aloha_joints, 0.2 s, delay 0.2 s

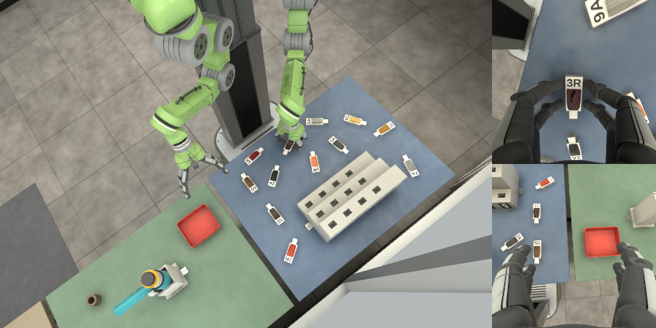R joints 61 -50 51 123 72 -129 88, 300 -375 189, 52 -7 -85, -4 -100 5, 126, tips 18 -74 147, 18 74 147, -18 74 147, -18 -74 147. L joints -43 -21 33 93 130 135 18, 311 -19 20, 0 0 -100, 90 43 0, 32, tips 18 23 146, 18 -24 146, -18 -24 146, -18 24 147. Torso joints 748. Base. Camera 743 -358 1257, -35 11 -93, 59 80 -13
[-0.756, -0.360, 0.584, 1.628, 2.261, 2.354, 0.318, 0.25, 0.018, 0.023, 0.146, 0.018, -0.024, 0.146, -0.018, -0.024, 0.146, -0.018, 0.024, 0.147, 1.064, -0.870, 0.893, 2.155, 1.263, -2.259, 1.537, 1.00, 0.018, -0.074, 0.147, 0.018, 0.074, 0.147, -0.018, 0.074, 0.147, -0.018, -0.074, 0.147, 0.748, 0.000, 0.000, 0.000]

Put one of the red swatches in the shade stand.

[-0.753, -0.348, 0.559, 1.621, 2.289, 2.319, 0.340, 0.17, 0.018, 0.018, 0.147, 0.018, -0.021, 0.146, -0.018, -0.021, 0.146, -0.018, 0.017, 0.147, 1.063, -0.870, 0.894, 2.153, 1.262, -2.259, 1.538, 1.00, 0.018, -0.074, 0.147, 0.018, 0.074, 0.147, -0.018, 0.074, 0.147, -0.018, -0.074, 0.147, 0.748, 0.000, 0.000, 0.000]
